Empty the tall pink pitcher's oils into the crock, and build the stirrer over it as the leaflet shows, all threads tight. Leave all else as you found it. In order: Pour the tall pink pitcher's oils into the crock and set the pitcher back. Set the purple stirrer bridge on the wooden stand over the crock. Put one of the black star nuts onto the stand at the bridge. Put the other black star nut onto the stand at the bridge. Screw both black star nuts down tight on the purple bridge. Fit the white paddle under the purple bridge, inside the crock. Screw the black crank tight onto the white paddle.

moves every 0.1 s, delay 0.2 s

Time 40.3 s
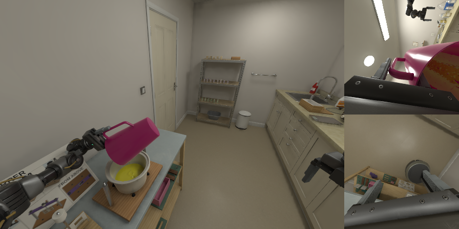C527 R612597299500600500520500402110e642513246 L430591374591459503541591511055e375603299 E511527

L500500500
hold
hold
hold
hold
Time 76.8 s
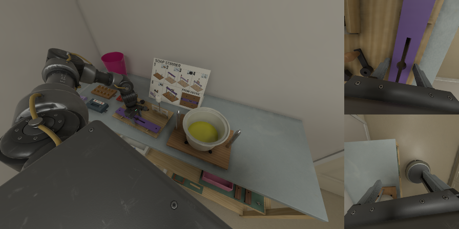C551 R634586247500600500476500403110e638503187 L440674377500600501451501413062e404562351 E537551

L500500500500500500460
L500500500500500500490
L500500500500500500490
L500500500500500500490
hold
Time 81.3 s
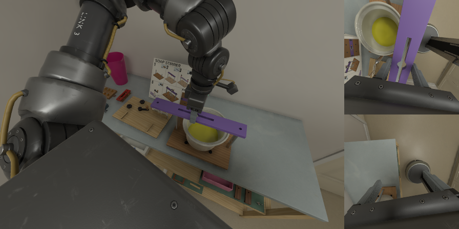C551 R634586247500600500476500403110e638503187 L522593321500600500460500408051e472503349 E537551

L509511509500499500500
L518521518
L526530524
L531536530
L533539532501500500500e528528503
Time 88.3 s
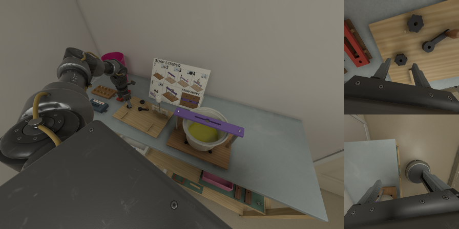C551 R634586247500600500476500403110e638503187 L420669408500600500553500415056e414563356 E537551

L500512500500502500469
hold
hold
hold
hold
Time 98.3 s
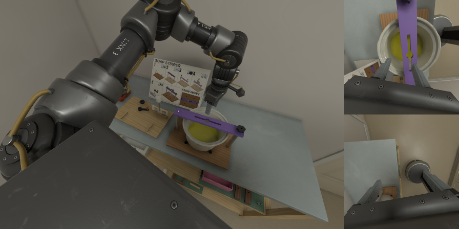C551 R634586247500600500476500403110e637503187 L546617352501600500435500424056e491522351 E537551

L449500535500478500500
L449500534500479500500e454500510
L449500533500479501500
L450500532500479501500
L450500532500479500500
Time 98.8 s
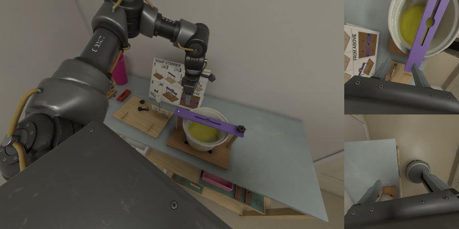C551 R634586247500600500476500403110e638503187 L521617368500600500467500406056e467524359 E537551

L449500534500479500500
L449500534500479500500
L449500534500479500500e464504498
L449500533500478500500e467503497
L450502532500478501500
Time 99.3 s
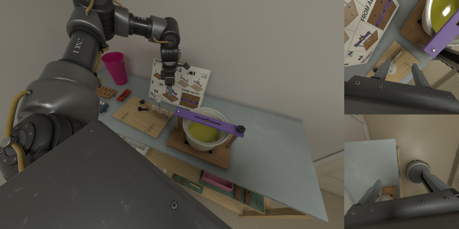C551 R634586247500600500476500403110e638503187 L495617385500600500503500400056e445527361 E537551

L452504531501479501500
L454510531501479501500
L457516529500479500500
L460523527500479500500
L464529524501479500500
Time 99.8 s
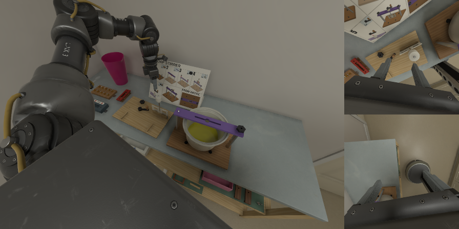C551 R634586247500600500476500403110e638503187 L471620401500600500540500408056e430530360 E537551

L466536522501478501500
L470541520500479500500
L472547518500479500500e503539504
L475551517501479500500
L475553516501479501500
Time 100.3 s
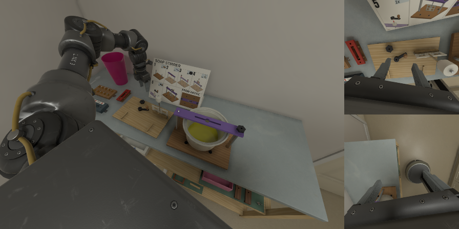C551 R634586247500600500476500403110e638503187 L454637412500600499570499429056e428542362 E537551

L477549515501480500500
L483538512501486500500
L489525508
L495512504500498500500
hold
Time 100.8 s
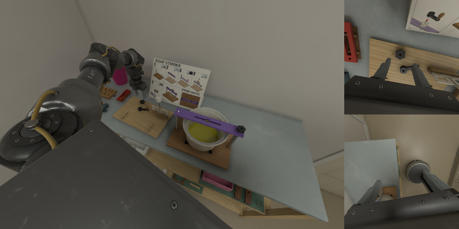C551 R634586247500600500476500403110e638503187 L443660419500600500588500453056e434562363 E537551

hold
hold
L501511500500495500500
L502523501500490500500
L502530500500489500500
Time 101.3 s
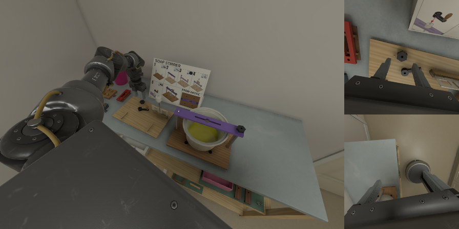C551 R634586247500600500476500403110e638503187 L442662420500600500589500455056e437566363 E537551

L501528501501493500500
L500522500501496500500e514523496
L500515500e512518496
L500508500e506509498
Le503504499
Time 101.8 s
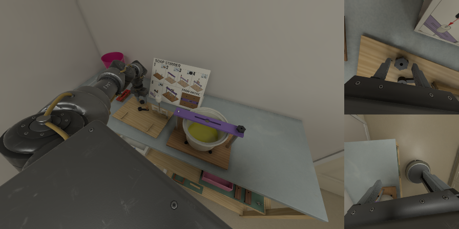C551 R634586247500600500476500403110e638503187 L442675420500600500594500467056e445578361 E537551

Le501501500
L500500500500500500469e500500500
L500500500e500500500
Le500499501
hold
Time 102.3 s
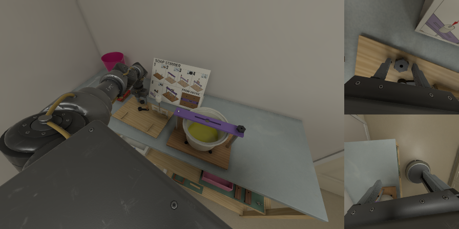C551 R634586247500600500476500403110e638503187 L443676420500600500594500467056e447580360 E537551

hold
hold
hold
hold
R496502505 L500487500
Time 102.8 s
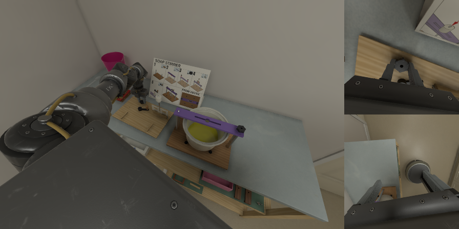C551 R634586247500600500476500403110e638503187 L443676420500600500594500467034e447580361 E537551

R491505513500500500492 L500473498
R484509525 L503459490499501500500
R477512535500499500486 L507453480499503500500
R471514543 L511450471499504500500
R469516546500499500493 L512452464499504500500
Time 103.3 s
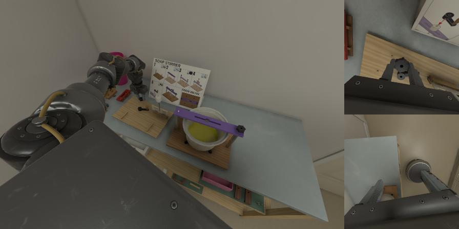C551 R630589254500600500476500403096e637502193 L443665418500600500594500466034e438570362 E537551

R469517547e489501556 L514454460499504500500
R470517547501499500494e486502555 L515454459499504500500
R470516548e483505554 L516455459499505500500e475471490
R469517548501499500493 L517457460499505500500e482467491
R469517548 L522463460499504500500e494467495
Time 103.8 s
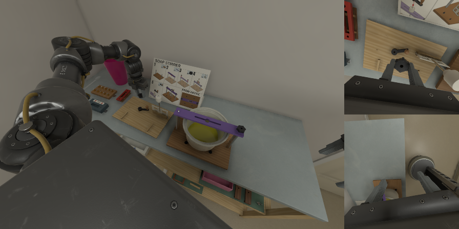C551 R615597277500600500478500402083e633503220 L450641400500600501591501459034e414554357 E537551

R470516547500499500494 L527470462498504500500e503474499
R470516547 L534478464498504500500e511478503
R469517547501499500493 L541485466499504500500e522480507
R470517547501499500500 L547492468499504500500e533484511
R470517547501499500494 L552496469499504500500e541487513
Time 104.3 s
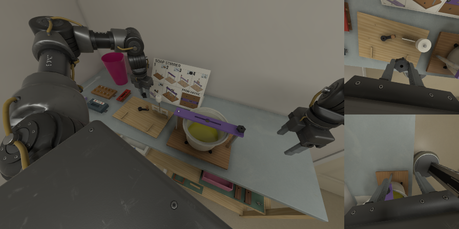C551 R599605301500600499479499402064e622508246 L463625382500600501588500452034e411540355 E537551

R471517547501499500500 L556500472499504500500e547492514
R472516545501499500500 L557500476499504500500e552492512
R478512535 L559500481499504500500
R485507523 L559500485499504500500
R494503510 L554500488500504500500
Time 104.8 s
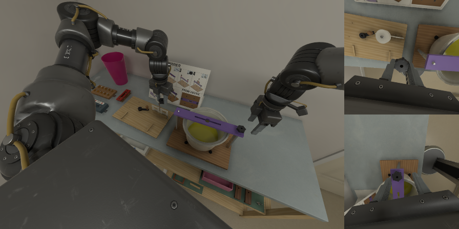C551 R584613323500600500481500402057e604517267 L490623369500600500584500446034e431533361 E537551

L547499489500503499500
L532499493500502499500
L517499496
L505500499
R498499501
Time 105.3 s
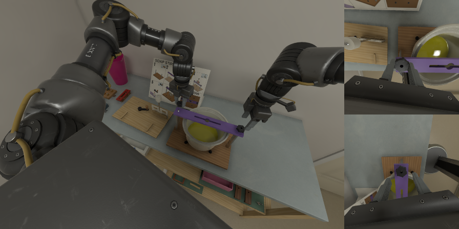C551 R582615328500600500481500402057e598520272 L512623364500600500581500442034e454532363 E537551

hold
L500500500
hold
hold
R501505499 L497501496
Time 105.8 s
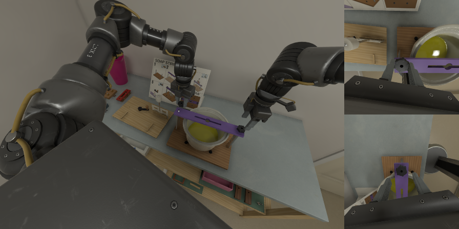C551 R582615328500600500481500402057e599520272 L513623364500600500581500442034e456533363 E537551

R501511499 L494503491
R502520499 L492505487
R502525499 L492506487e496500500
R502524499 L495506491
R501520500 L498506497
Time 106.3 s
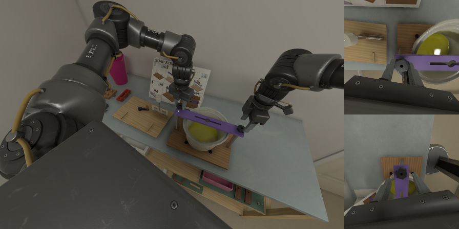C551 R582620327500600500481500402057e599523272 L511625360500600500581500442034e455533363 E537551

R500514500 L500506499
R500509500 L500505500
hold
hold
hold
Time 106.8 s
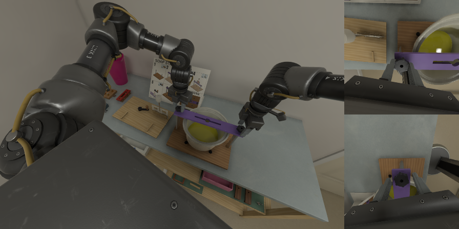C551 R583628327500600500481500402057e600529274 L510627359500600500581500442034e455534363 E537551

R500500500500500500468
hold
hold
hold
hold
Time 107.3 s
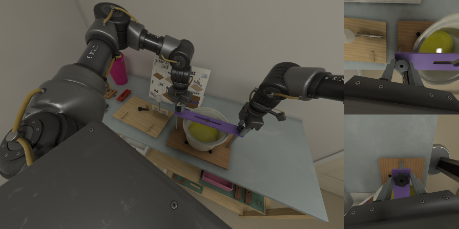C551 R583628327500600500481500402038e600529274 L510628359500600500581500442034e455534363 E537551

hold
hold
hold
R501500499500520500500 L501501500500523500500
R501500499500540500500 L501501500500546500500
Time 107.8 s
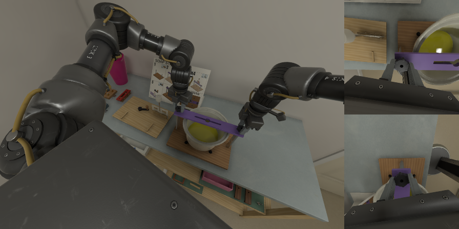C551 R583628327500600500481500402034e600529274 L510628359500600500581500442034e455534363 E537551

R501500500500550500500 L501501500500558500500e502494499
R501500500500551500500 L501501500500559500500
R501500500500552500500 L501501500500560500500
R501500500500553500500 L501501500500560500500e502494499
R501500500500553500500 L501501500500560500500
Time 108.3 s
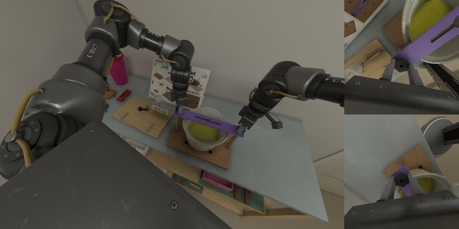C551 R583628327500600500423500437034e602533274 L510628359500600500516500401034e455533363 E537551

R501500500500552500500e502507500 L501501500500560500500
R501500500500552500500e502503499 L501501500500560500500
R501500500500552500500e499498500 L501501500500560500500
R501500500500553500500 L501501500500560500500e503492498
R501500500500553500500e501499499 L501501500500560500500e502498499
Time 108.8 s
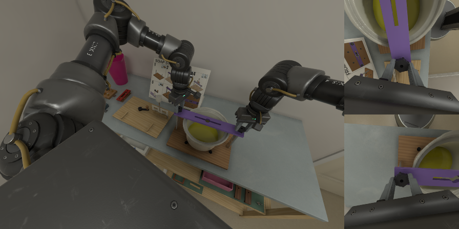C551 R583628327500600500402500521034e604538274 L510628359500600500424500435034e456530363 E537551

R501500500500552500500e501499499 L501501500500559500500
R501500500500552500500e500497499 L501501500500560500500e499502501
R501500500500552500500e503500498 L501501500500560500500
R502500500500553500500e501499499 L501501500500560500500e500503501
R502500500500553500500e502502499 L501501500500559500500
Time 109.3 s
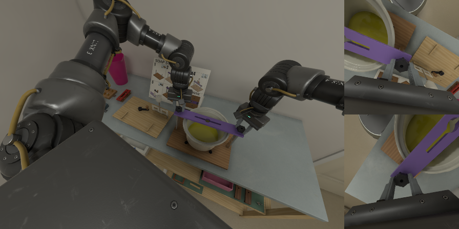C551 R582628327500600500456500590034e604538274 L510628359500600500405500532034e457528362 E537551

R502500499500553500500e501499499 L501501500500560500500
R502500499500552500500e501498499 L501501500500560500500
R502500499500552500500e501498499 L501501500500560500500e501501500
R502500499500552500500e501499499 L501501500500559500500e498508502
R502500499500552500500e503500498 L501501500500559500500
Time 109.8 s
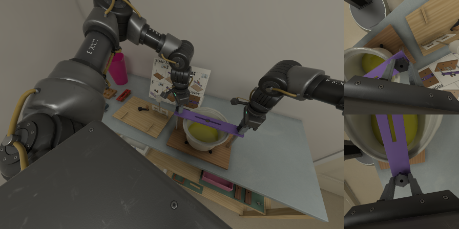C551 R583628327500600500543500590034e604538274 L510628359500600500478500598034e458527362 E537551

R501500499500552500500e501498499 L501501500500559500500
R501500499500552500500 L501501500500560500500e501499500
R501500499500552500500e500499500 L501501500500560500500e497507502
R501500499500553500500 L501501500500560500500
R501500499500552500500e503505499 L501501500500559500500
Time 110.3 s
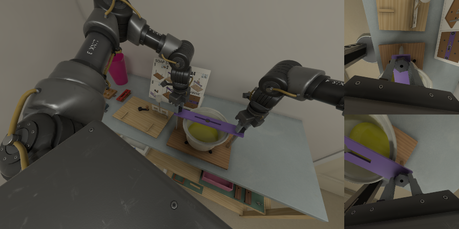C551 R582628328500600500597500523034e604538274 L510628359500600500572500570034e457528362 E537551

R501500499500549500500 L501501500500555500500
R501500499500532500500 L501501500500537500500
R501500499500514500500
hold
L501501500500500500500
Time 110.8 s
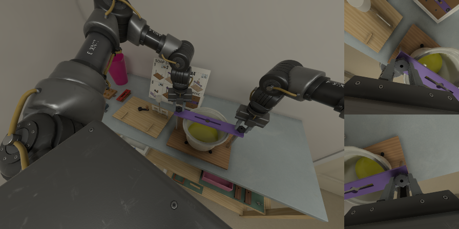C551 R582629328500600500588500452034e605541274 L510628359500600500600500494034e457528362 E537551

hold
R501500499500500500512 L501501500500500500513
hold
hold
L500500500500499500500
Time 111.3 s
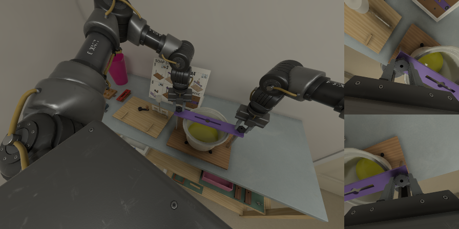C551 R583629327500600500587500451043e605541274 L510628359500600500600500493037e457528362 E537551

R500500500500487500500 L500500500500487500500
R499500500500466500500 L499500500500466500500
R499500500500449499500e495487501 L499500499500449500500e497504501
R499500500500443500500 L500499499500443500500
R499499500500442500500 L500499500501442500500
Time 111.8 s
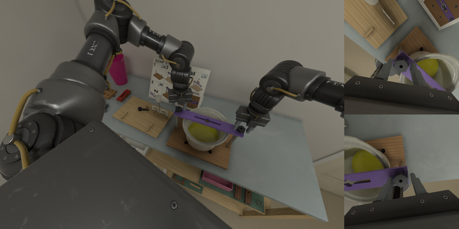C551 R583629327500600500595500469046e605540274 L510629359500600500599500513047e457529362 E537551

R500499499500442500500e495485500 L500500500501442500500
R501500499500441500500 L501501500500441500500
R501500500500442500500 L500500500500442500500
R500500500500441500500e491485501 L500500500500441500500e498505501
R500499500500442500500 L500500499500442500500
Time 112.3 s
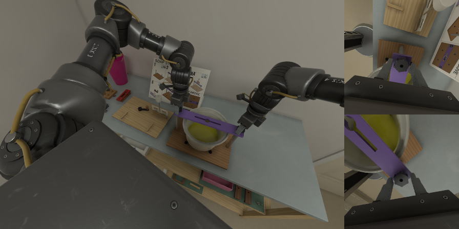C551 R583629327500600500571500570046e602533274 L510629359500600500534500594047e456532363 E537551

R500499500500441500500e495491500 L500500499500441500500
R500500499500442500500e499498500 L500500500500441500500
R500500500500442500500e501502500 L500500500500442500500
R500500500500442500500 L500501500500442500500
R500500500500441500500e500500500 L500500500500441500500
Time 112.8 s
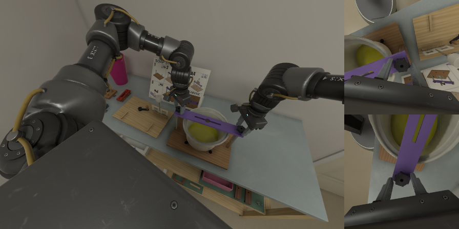C551 R583628327500600500488500599046e599528275 L510629359500600500446500584047e455535364 E537551

R500500499500442500500e501500499 L500500500500442500500e502496499
R500500500500442500500e502501499 L500500499500442500500
R500500500500441500500e500500500 L501500499500441501500
R500500500500441500500e500500500 L500500499500441500500
R500500500500441500500e500498500 L500500500500441500500e500502499
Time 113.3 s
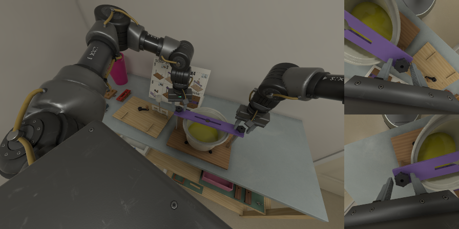C551 R583628327500600500410500544046e599528274 L510629359500600500400500501047e454536364 E537551

R500499500500441500500e501499499 L499500501500441500500e502494499
R499499500500442500500e501499499 L500500500500442500500
R500500499500442500500e501501500 L500500500500442500500
R501500499500441500500e500500500 L501500499500441500500
R500500500500442500500e500500500 L500500500500442500500e500503500
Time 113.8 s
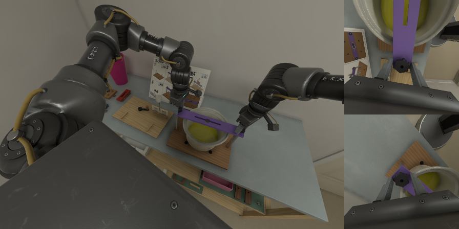C551 R583628327500600500421500439046e599528274 L510629359500600500455500411047e454536364 E537551

R500500501500442500500e500500500 L500500500500442500500e502495499
R500500500500453500500e501502500 L500500500500453500500
R500500499500475500500 L500499499500475500500
R500500499500492500500 L500500499500492500500
hold
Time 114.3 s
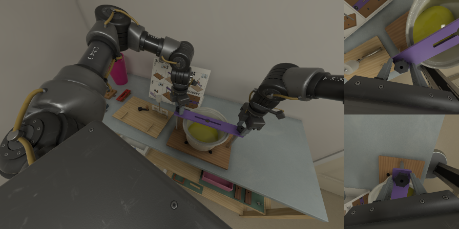C551 R583628327500600500499500400046e599528274 L510629359500600500542500409047e455536364 E537551

R500500500500500500478 L499500500500500500478
hold
hold
hold
hold
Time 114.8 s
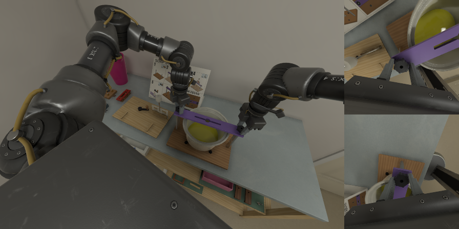C551 R583628327500600500502500400035e599528274 L510629359500600500545500410035e454536364 E537551

hold
R500500499500513500500 L501500500500512500500
R500500499500535500500 L501500500500534500500e503494499
R500500499500552501500 L501500500500551500500
R500500500500560501500 L501500500500558500500
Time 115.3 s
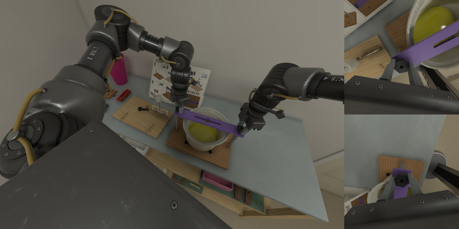C551 R583628327501600500490500400034e599529274 L510629359500600500535500406035e454536364 E537551

R500500500500561500500 L501500500500559500500e504492498
R500500500500561500500 L501500500500559500500
R501500500500560501500 L501500500500559500500
R501500500500560501500e503508500 L501500500500559500500
R501500500500561500500 L501500500500559500500
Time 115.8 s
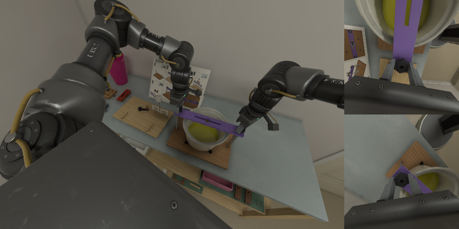C551 R582629327500600500410500456034e603536274 L510629359500600500441500419035e456532363 E537551

R501500500500561500500e502502499 L501500500500559500500
R501500500500560500500e501499499 L501500500500559500500
R501500500500561500500e501498499 L501500500500559500500
R501500500500561500500e501498499 L501500500500559500500e500500500
R502500500500561500500e501498499 L501500500500559500500
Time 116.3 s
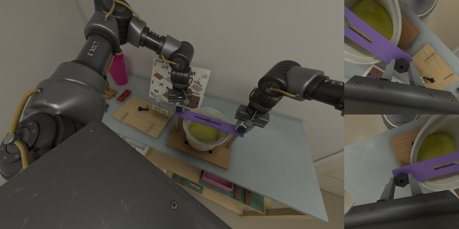C551 R582629327500600500411500545034e604539274 L510629359500600500400500497035e457530362 E537551

R502500500500561500500e501498499 L501500500500560500500
R502500500500561500500e501498499 L501500500500560500500
R502500500500561500500e501501499 L501500500500559500500e499503501
R502500499500560500500e502501499 L501500500500558500500
R502500499500560500500e502501499 L501500500500559500500
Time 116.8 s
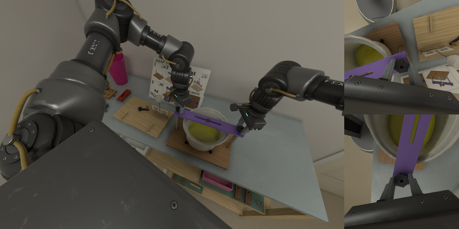C551 R582629327500600500505500600034e604538274 L510629359500600500453500588035e458528362 E537551

R502500499500560500500e500500500 L501500500500559500500
R502500499500561500500e500499500 L501500500500559500500e498504501
R502500499500561500500e500499500 L501500500500559500500
R502500499500561500500e500499500 L501500500500559500500
R501500499500560500500 L501500499500558500500
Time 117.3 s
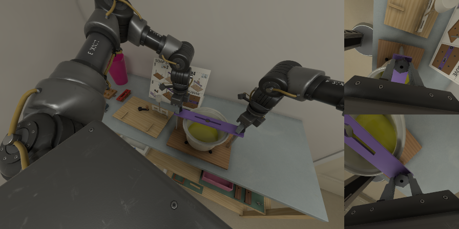C551 R582629328500600500589500546034e604539274 L510629359500600500550500586035e458528362 E537551

R501500499500560500500e501503500 L501500499500559500500
R501500499500561500500 L501500499500559500500
R501500499500549500500e501504500 L501500499500547500500
R501500499500527500500 L501500499500526500500
hold
